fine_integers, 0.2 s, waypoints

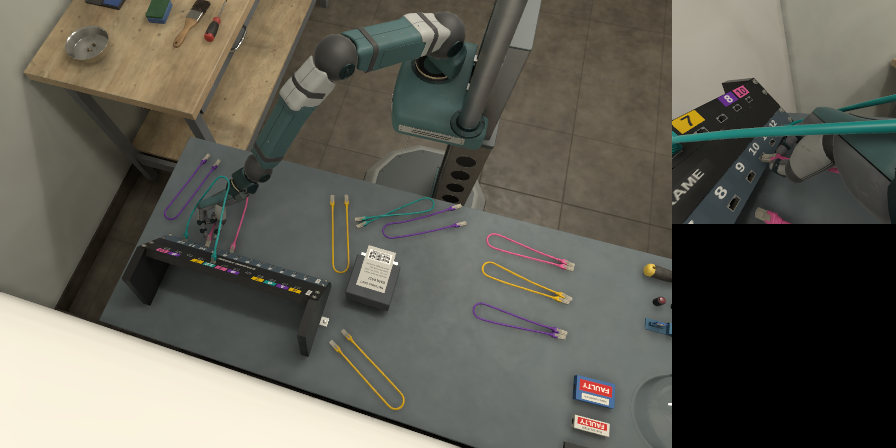R 541 612 909, -4 78 -62, 100 5 0, 2, tips 15 35 124, 16 59 125, 7 44 63. Base. Camera 13 930 2090, 16 -35 -93, -95 -29 -5
54099,61177,90882,-16355,-17163,-7854,166,1488,3491,12396,1572,5879,12530,669,4434,6338,0,0,0

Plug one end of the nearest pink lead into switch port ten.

54148,61120,90842,-16371,-17133,-7843,0,1593,4036,12257,1672,5217,12332,665,4440,6360,3,0,6
